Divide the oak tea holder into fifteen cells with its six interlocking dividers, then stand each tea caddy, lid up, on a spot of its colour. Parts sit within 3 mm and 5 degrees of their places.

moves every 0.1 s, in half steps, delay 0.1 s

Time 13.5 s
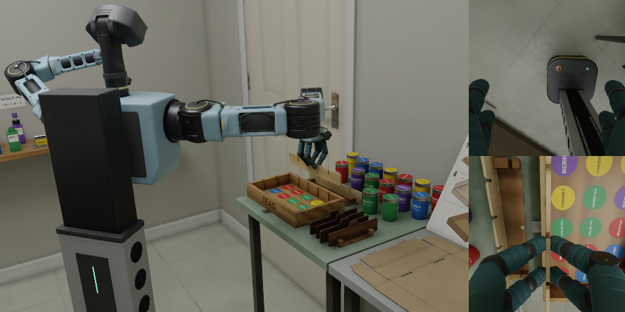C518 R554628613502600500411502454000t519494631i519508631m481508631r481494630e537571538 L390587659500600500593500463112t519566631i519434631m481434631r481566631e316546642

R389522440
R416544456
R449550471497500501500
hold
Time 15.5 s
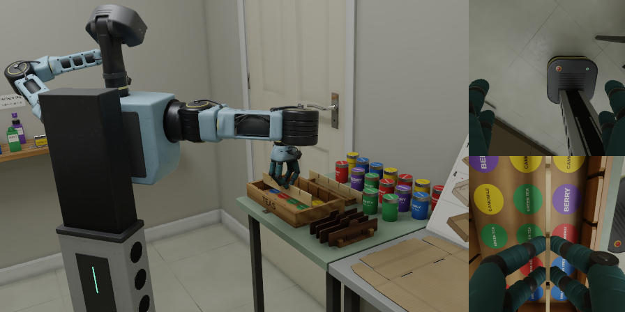C518 R532640602502600496412500453000t519494631i519508631m481508631r481494630e535573529 L390587659500600500593500463112t519566631i519434631m481434631r481566631e316546642

R499510496506500502500
hold
R499502497
hold
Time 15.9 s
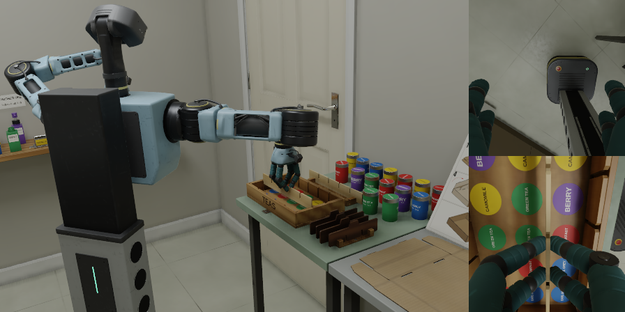C518 R532642602501600499412500453000t519494630i519508631m481508631r481494630e534574527 L390587659500600500593500463112t519566631i519434631m481434631r481566631e316546642

Rt500520489i500469478m500469479
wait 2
R501504498
R501512498
R501522498
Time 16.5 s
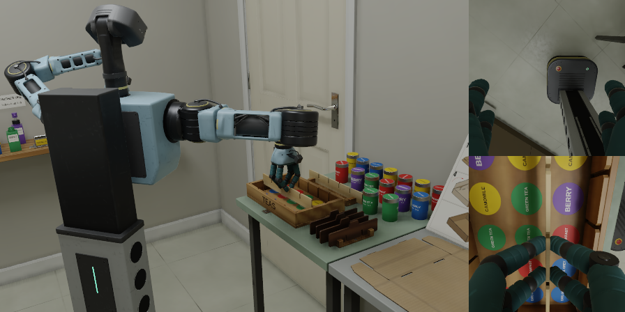C518 R532642602501600499412500453000t519494631i519508631m481508631r481494630e534574527 L390587659500600500593500463112t519566631i519434631m481434631r481566631e316546642

R499528497
R499526497
R499522497
R500514500
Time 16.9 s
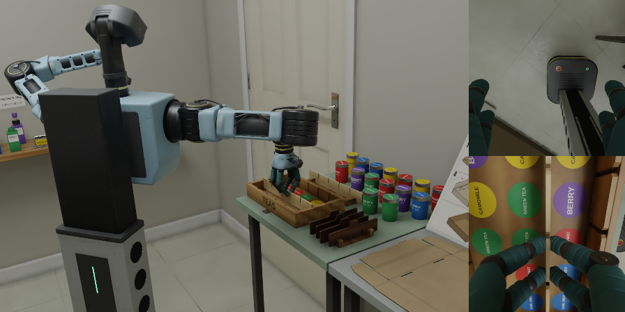C518 R532647602500600499412500453000t519494631i519508631m481508631r481494630e534574528 L390587659500600500593500463112t519566631i519434631m481434631r481566631e316546642

Rt500515492i500475485m500476485r500522487
Rt500505498i500491496m500491496r500508496
Rt500499500i500501500m500501500r500499500
Rt500497500i500503500m500503500r500497500
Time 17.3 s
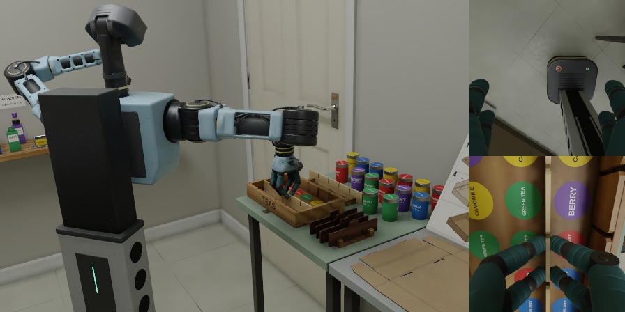C518 R532648602501600499412500453000t519494631i519509631m481508631r481493631e535574529 L390587659500600500593500463112t519566631i519434631m481434631r481566631e316546642

Rt500495500i500504500m500505500r500495500
R499498497t500491500i500507500m500507500r500492500
Rt500493500
Ri500503500m500503500
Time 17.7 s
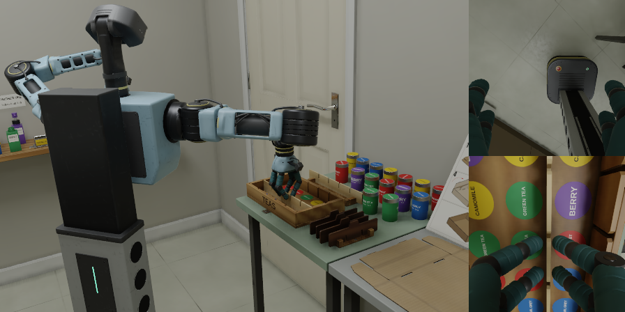C518 R532648602501600499412500453011t519487631i519514631m481514631r481487631e535574529 L390587659500600500593500463112t519566631i519434631m481434631r481566631e316546642

R498494499
R498470499
R502444501i500498499m500499499
R527424514t500504499i500493498m500493498r500506498
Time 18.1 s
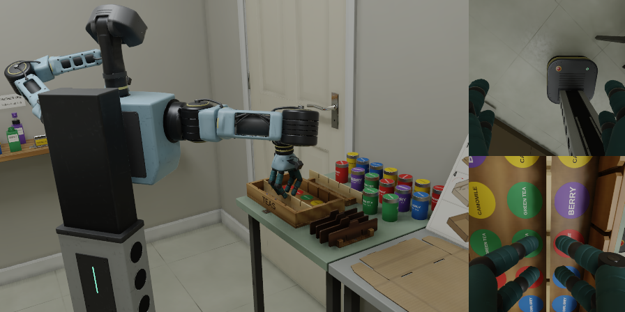C518 R532646602501600499412500453016t519484631i519516631m481516631r481484631e534574528 L390587659500600500593500463112t519566631i519434631m481434631r481566631e316546642

R557422530t500499500i500499500m500499500r500500501
R589440548502500501500t500505498i500492497m500492497r500508497
R607462556t500499501i500501501m500502501r500498501
R618484562t500504499i500494498m500495498r500505498
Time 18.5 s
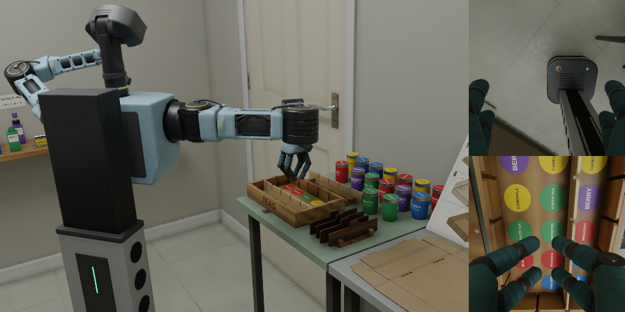C518 R542634607500600500412500453008t519487630i519511630m481511630r481488630e535573531 L390587659500600500593500463112t519566631i519434631m481434631r481566631e316546642

R622494564t500499501i500504501m500504501r500497501
R622506564t500499501i500503501m500503501r500498501
R616518562503502499500
R597534551
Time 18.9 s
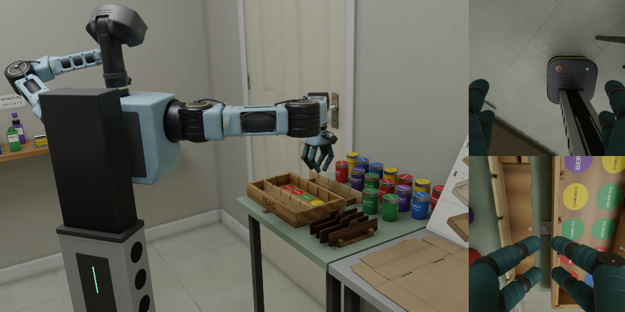C518 R564633618499600499412499453010t519486631i519513630m481513630r481487630e539572545 L390587659500600500593500463112t519566631i519434631m481434631r481566631e316546642

R572544538e500506574
R540536520
R518520508
hold
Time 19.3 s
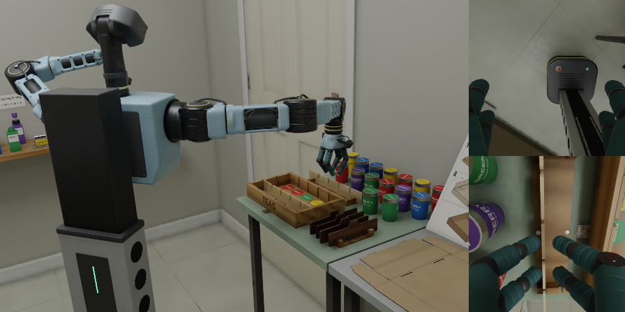C518 R575640625499600500411499454012t519486631i519514631m481514631r481486631e539573558 L390587660500600500593500463112t519566631i519434631m481434631r481566631e316546642

R501500498501500496500
hold
hold
R499518497
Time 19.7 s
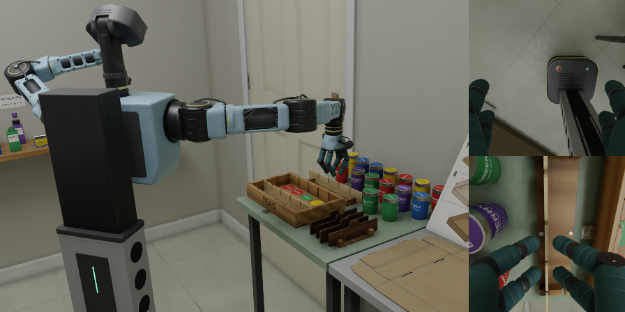C518 R576640625500600501411500454012t519486631i519514631m481514631r481486631e539573559 L390587659500600500593500463112t519566631i519434631m481434631r481566631e316546642

R501538496
R501552496
R501552498
R498538499
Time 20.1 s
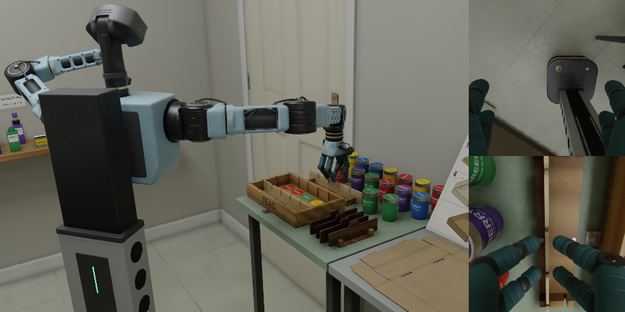C518 R576647625500600501411500454012t519486631i519514631m481514631r481486631e539575559 L390587659500600500593500463112t519566631i519434631m481434631r481566631e316546642

R498522499t500506499i500495500m500496500r500504500
R497510497
Rt500505500m500496500r500504500
Rt500504500i500495500m500496500r500504500
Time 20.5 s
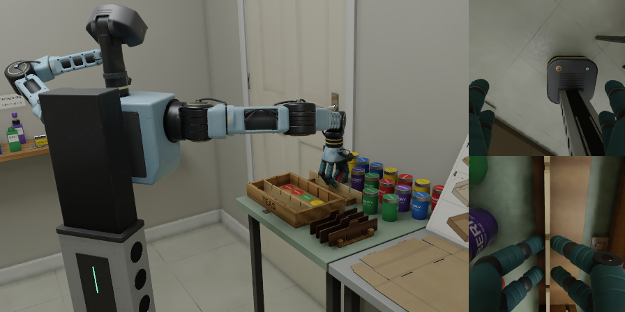C518 R576651625500600501411500454005t519490631i519511631m481512631r481488631e538576560 L390587659500600500593500463112t519566631i519434631m481434631r481566631e316546642

Rt500502500i500495500m500496500r500504500
Rt500499500i500501500m500496500r500504500
Rt500504498i500494497m500495498r500505498
Rt500513494i500481490m500484491r500517491
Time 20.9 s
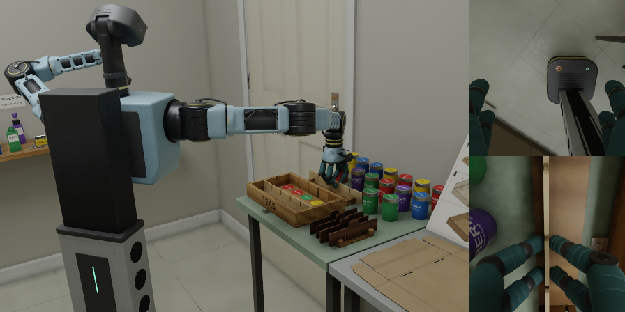C518 R576651625500600501411501454002t519491631i519509631m481509631r481491631e538576560 L390587659500600500593500463112t519566631i519434631m481434631r481566631e316546642

R498496499t500520489i500471482m500473483r500527482
R498476499t500521488i500469479m500471480r500530480
R496450499
R491418495m500472481r500528481
R481402489
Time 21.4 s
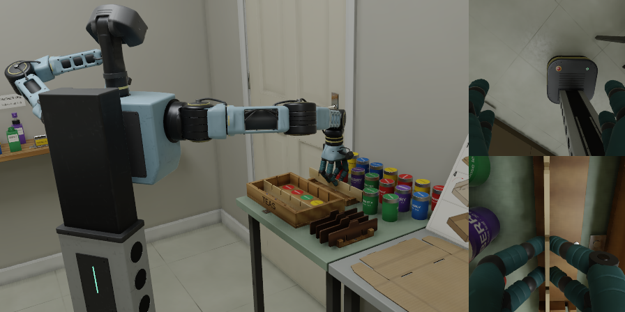C518 R576648625500600501411501454000t519494630i519507631m481507630r481493630e539576559 L390587659500600500593500463112t519566631i519434631m481434631r481566631e316546642

R454412473
R427438460498500499500
R405468446
R393486442496500501500
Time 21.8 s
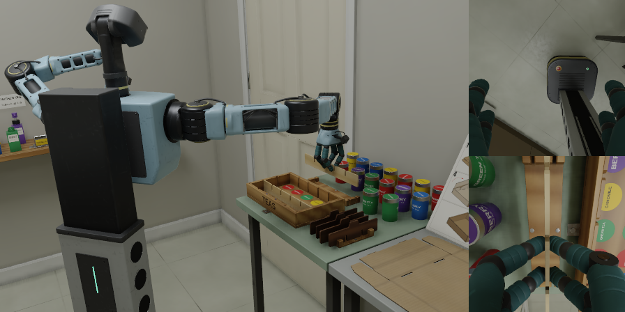C518 R570634621501600501411501454000t519494630i519507631m481507630r481493630e539572551 L390587659500600500593500463112t519566631i519434631m481434631r481566631e316546642

R388500438
R391510441496500501500
R413524453
R440534466
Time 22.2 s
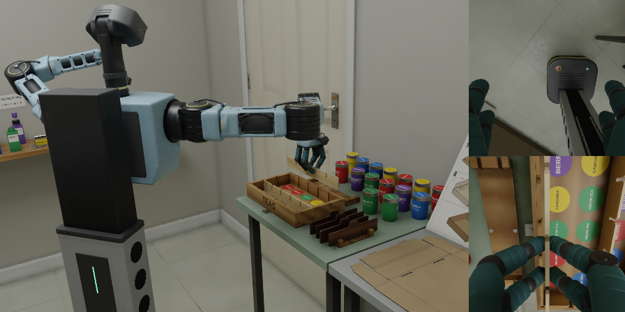C518 R552632611502600500411502454000t519494630i519507631m481507630r481493630e537572537 L390587659500600500593500463112t519566631i519434631m481434631r481566631e316546642

R468530482
hold
hold
hold
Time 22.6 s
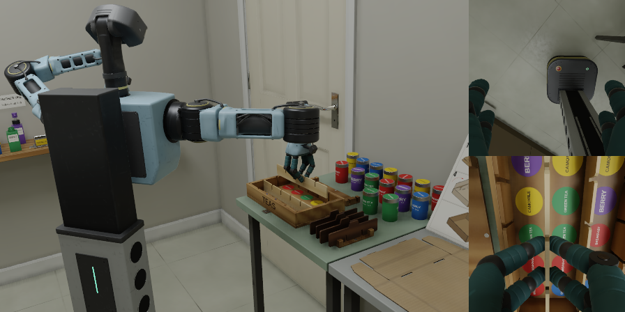C518 R545637608502600499411501454000t519494630i519507631m481507630r481493630e536573533 L390587659500600500593500463112t519566631i519434631m481434631r481566631e316546642

hold
R498506499498500499500
R498514499
R497520501498498499500
R497518501
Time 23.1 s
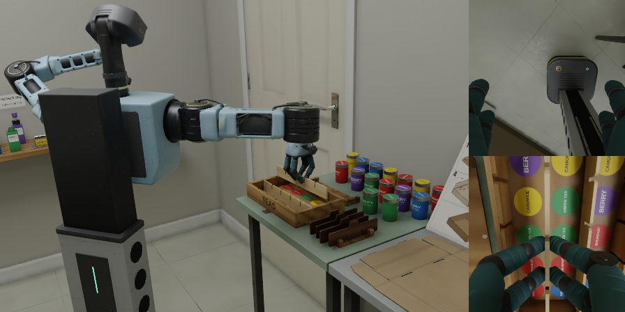C518 R544638608502600498411501454000t519494630i519507631m481507630r481493630e536573533 L390587659500600500593500463112t519566631i519434631m481434631r481566631e316546642

R497512503
R494506504
R495506502
R497508501
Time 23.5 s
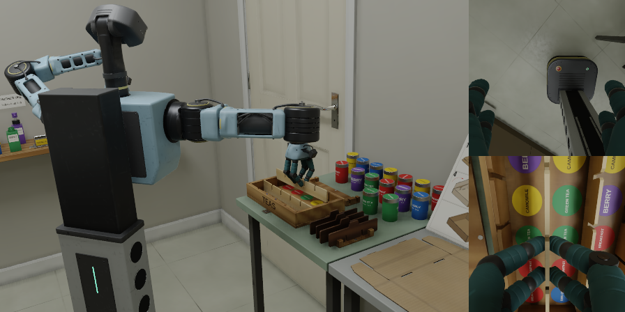C518 R544641608502600498412500453000t519494630i519507631m481507630r481493630e537573534 L390587659500600500593500463112t519566631i519434631m481434631r481566631e316546642

R499510497502500501500
R499510496504500501500
R499508496
hold
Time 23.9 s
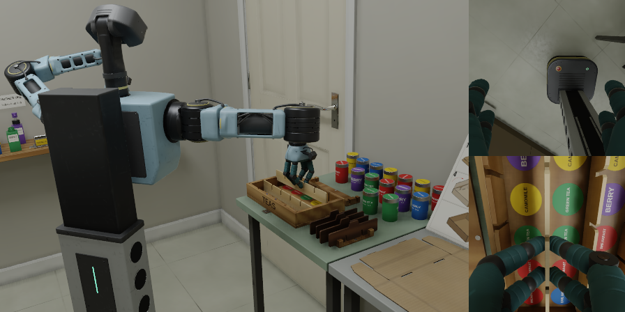C518 R544643608501600498412500453000t519494630i519507631m481507630r481493630e536573534 L390587659500600500593500463112t519566631i519434631m481434631r481566631e316546642

hold
hold
R498504499502500501500
R500512500t500519489
R500522500
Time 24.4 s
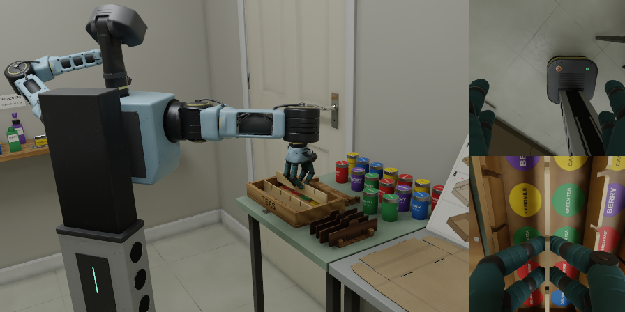C518 R544644608501600499412501453000t519494630i519507631m481507630r481493630e536573534 L390587659500600500593500463112t519566631i519434631m481434631r481566631e316546642

R498528499
R498526499
R498522499
R498514499
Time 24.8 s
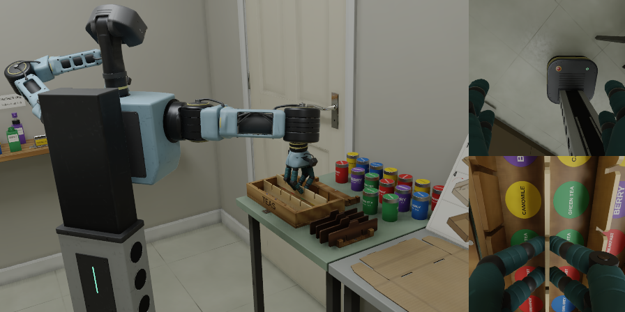C518 R544648608501600500412500453000t519494630i519507631m481507630r481493630e537574535 L390587659500600500593500463112t519566631i519434631m481434631r481566631e316546642

R498508499t500514493i500476486m500478487r500523487
Rt500505498i500491496m500492496r500508496
R499498497t500499500i500501500m500501500r500499500
Rt500497500i500503500m500503500r500497500
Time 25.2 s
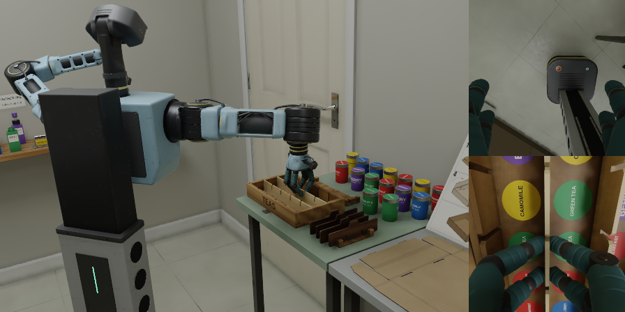C518 R544650608501600500412501453000t519493630i519508631m481507630r481493630e537574535 L390587659500600500593500463112t519566631i519434631m481434631r481566631e316546642

Rt500495500i500505500m500505500r500495500
Rt500493500i500507500m500507500r500493500
hold
R498498499i500503500
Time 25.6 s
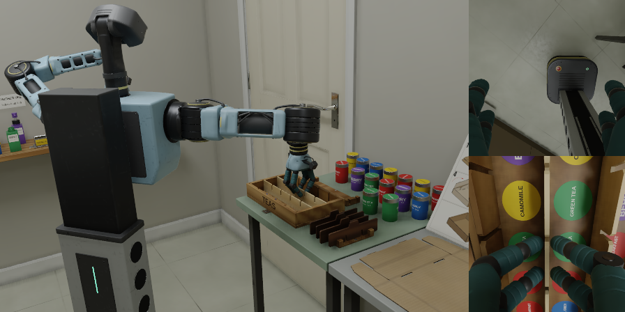C518 R544650608501600500412501453006t519489630i519511631m481511630r481489630e537574535 L390587660500600500593500463112t519566631i519434631m481434631r481566631e316546642

R498496499i500501500m500501501
R498490499
R498480499
R499468497
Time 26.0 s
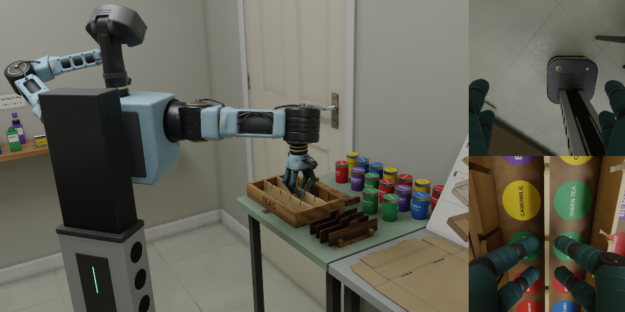C518 R544650608501600500412501453015t519484630i519516631m481516631r481484631e537574535 L390587659500600500593500463112t519566631i519434631m481434631r481566631e316546642

R499458496500504500500t500499501m500499500
R502454488500516500500t500503499i500493498m500493497r500506498
R506454477500532500500t500502501i500499500m500499500r500502501
R511462462500542500500t500505498i500492497m500492497r500507498
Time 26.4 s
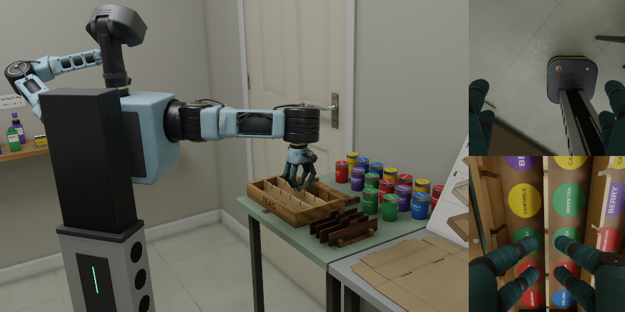C518 R544643608501600500410501456014t519484631i519515631m481514631r481485630e536573533 L390587659500600500593500463112t519566631i519434631m481434631r481566631e316546642

R517470451502546501500t500499501i500501501m500502501r500498501
R520480441499548502500t500499501i500502501r500498501e480506448 Le500500500
R521486440499548502500t500498501
R521490440500548500500
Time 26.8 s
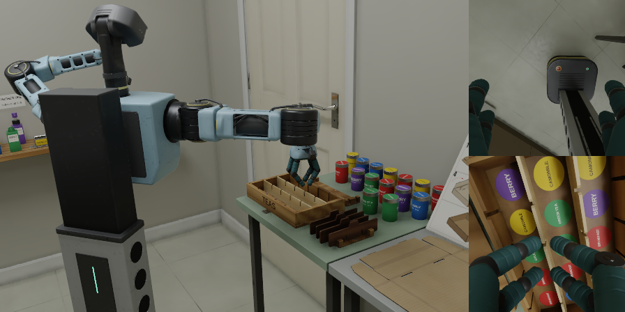C518 R547638600501600501402501480009t519486631i519512630m481512630r481487630e533573525 L390587659500600500593500463112t519566631i519434631m481434631r481566631e316546642

R519494439500548500500
R519494439500548500500
R520496437500548500500
R522498438500548500500
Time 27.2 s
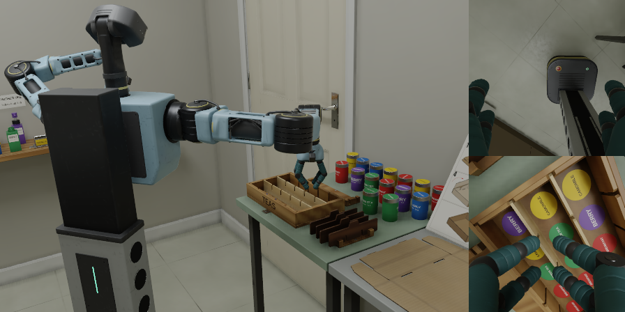C518 R551637590500600501400500509012t519486631i519514631m481514631r481486631e529574517 L390587659500600500593500463112t519566631i519434631m481434631r481566631e316546642

R522498438498546499500
R521500440498546499500
R519500439498546499500e471508467
R519502439500548500500
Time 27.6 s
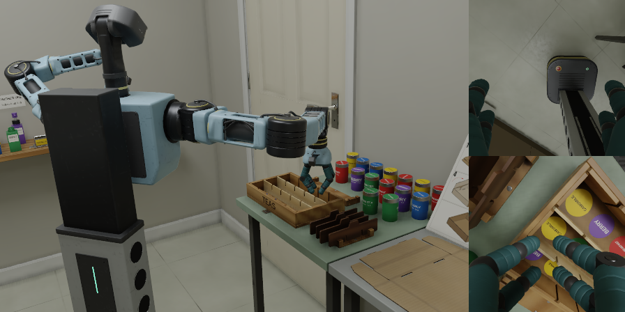C518 R555636579500600501407500537012t519486631i519514631m481514631r481486631e524574510 L390587659500600500593500463112t519566631i519434631m481434631r481566631e316546642

R520502437500548500500
R520504437500548500500
R519504439500548500500
R519504445500548500500
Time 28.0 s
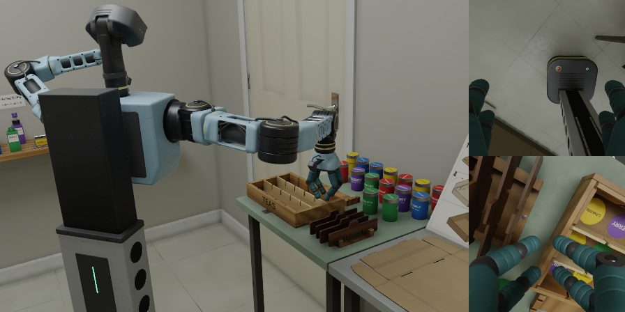C518 R558637569500600501421500562012t519486631i519514631m481514631r481486631e518575504 L390587659500600500593500463112t519566631i519434631m481434631r481566631e316546642

R517506451500548500500
R514508460500546500500e484504486
R509510467500544500500e485510488
R505506480500532500500e493510495
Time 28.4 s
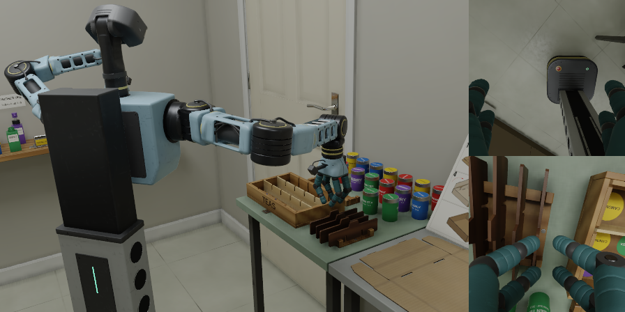C518 R562638560500600501442499582012t519486631i519514631m481514631r481486631e514574500 L390587659500600500593500463112t519566631i519434631m481434631r481566631e316546642

Re498504499
hold
hold
hold
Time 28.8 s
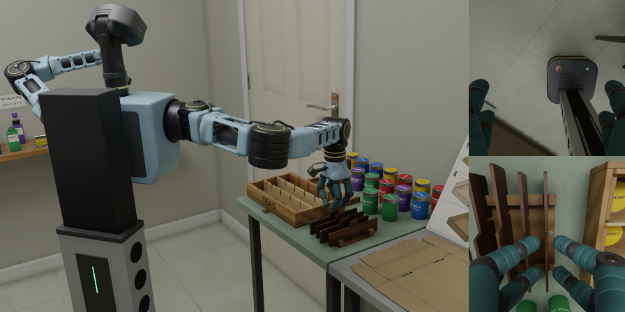C518 R563639558500600501454499589012t519486631i519514631m481514631r481486631e513575499 L390587659500600500593500463112t519566631i519434631m481434631r481566631e316546642

R498520499
R499538497500498500500
R499548497
R499542497
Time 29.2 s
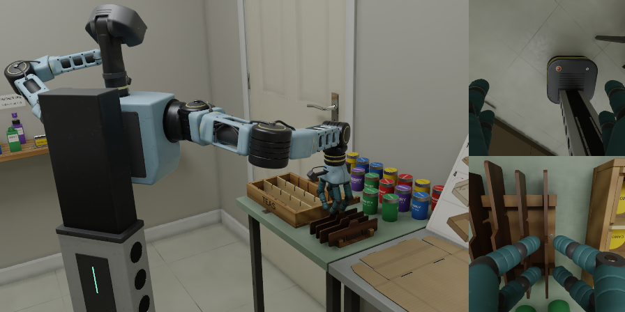C518 R563643558500600501454499589012t519486631i519514631m481514631r481486631e514575500 L390587659500600500593500463112t519566631i519434631m481434631r481566631e316546642

R498530499
R498518499t500505500i500495500m500495500r500505500
R498510499
R501508498t500504500i500495500r500505500
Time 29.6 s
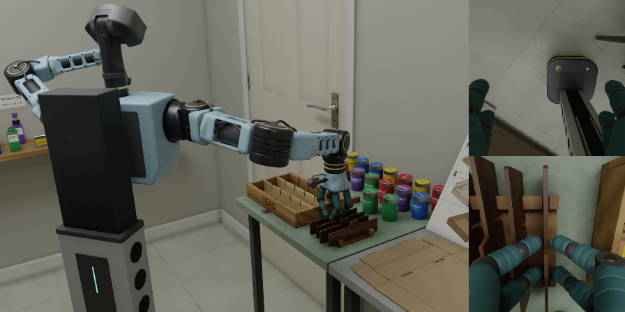C518 R562648558500600501453499588007t519489631i519512631m481512631r481488631e515575501 L390587660500600500593500463112t519566631i519434631m481434631r481566631e316546642

Rt500505500i500495500m500495500r500505500
Rt500502500i500495500m500495500r500505500
Rt500503499i500494498m500494498r500506498
Rt500511494i500482490m500483490r500518490
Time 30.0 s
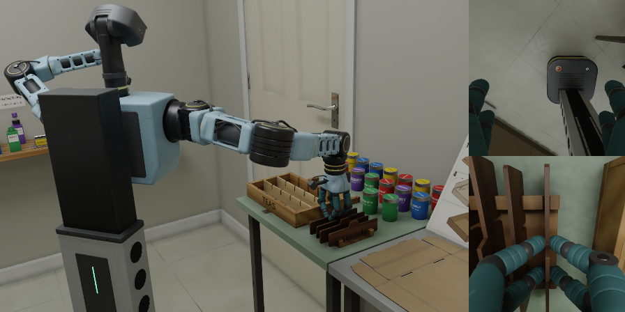C518 R563649558500600501453499588001t519492631i519509632m481509632r481492632e515575501 L390587659500600500593500463112t519566631i519434631m481434631r481566631e316546642

Rt500518489i500472481m500472482r500528481
R499496497t500517490i500473483m500474483r500527483
R498472499t500514492i500477486m500477486r500522486
R498444499t500512494i500478488m500479488r500521488e492500493
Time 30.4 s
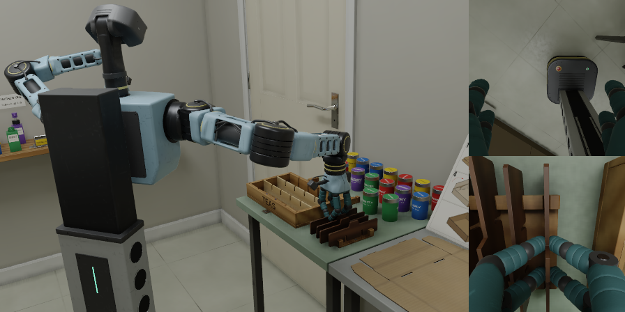C518 R563649558500600501453499588000t519493630i519507631m481507631r481493631e515575501 L390587659500600500593500463112t519566631i519434631m481434631r481566631e316546642

R494412504e492498493
R488396517t500514493i500477487m500478487r500522487e497498497
R471410547t500516492i500474484m500475484r500525484e513494511
R453438581499500502500t500518490i500472481m500472481r500528481e534498531
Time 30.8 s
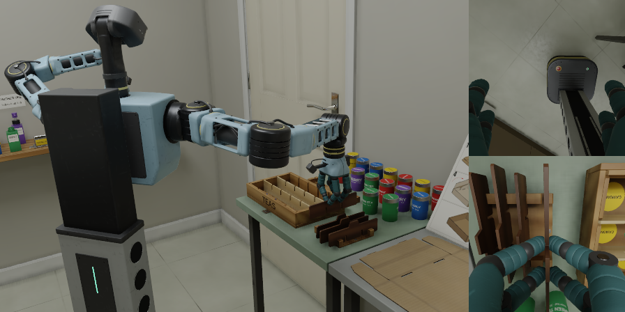C518 R562635559500600501453499588000t519493630i519507631m481507631r481493631e514575499 L390587659500600500593500463112t519566631i519434631m481434631r481566631e317546642

R442466607t500519489i500470480m500471480r500529480e549498547
R438478616499500504500e556500558
R436488617
R434490617499500504500
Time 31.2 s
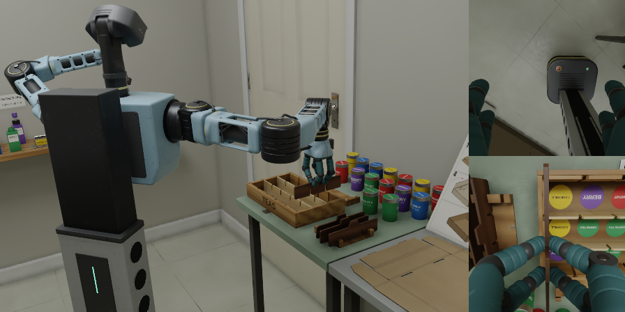C518 R553628577499600500454499589000t519493630i519507631m481507630r481493631e520574506 L390587659500600500593500463112t519566631i519434631m481434631r481566631e316546642

R434496617
R434496617501500504500
R434498617
R433498619501500504500
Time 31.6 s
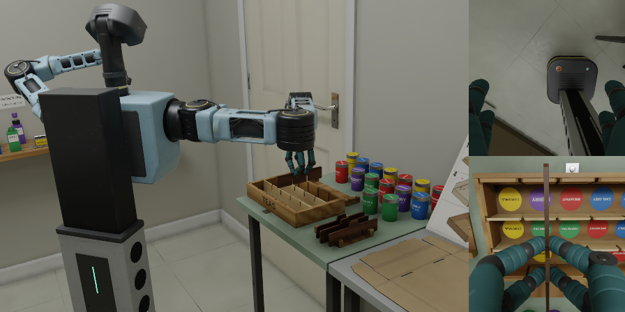C518 R542628597497600499454499589000t519493630i519507631m481507630r481493631e531573520 L390587659500600500593500463112t519566631i519434631m481434631r481566631e316545642

R436502617
R437510614501500503500
R450528589501500503500
R466544560
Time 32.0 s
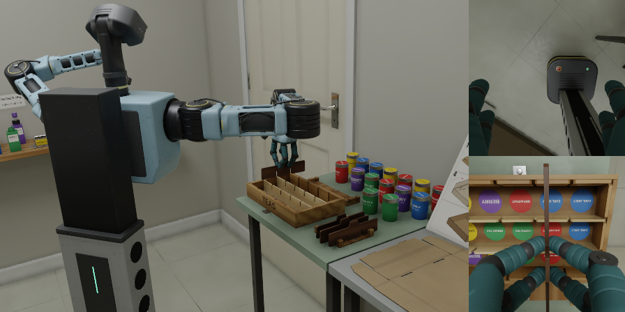C518 R531629617496600498453499588000t519493630i519507631m481507630r481493631e538571540 L390587660500600500593500463112t519566631i519434631m481434631r481566631e316545642

R483538530
R492522510
R497506501502500501500
Rt500513494i500477487m500478487r500522487
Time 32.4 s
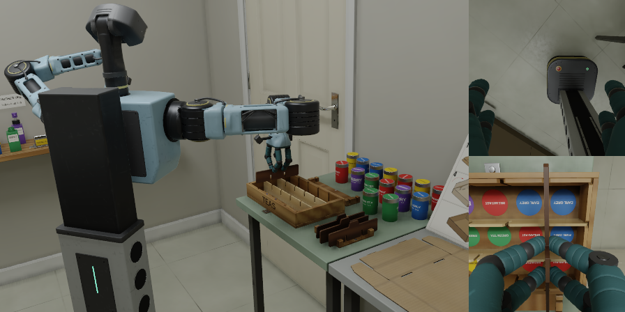C518 R528634623495600499454499589000t519493630i519507631m481507630r481493631e539572548 L390587659500600500593500463112t519566631i519434631m481434631r481566631e316545642

R501498498502500501500t500512494i500479487m500479488r500521488
hold
hold
R501512498
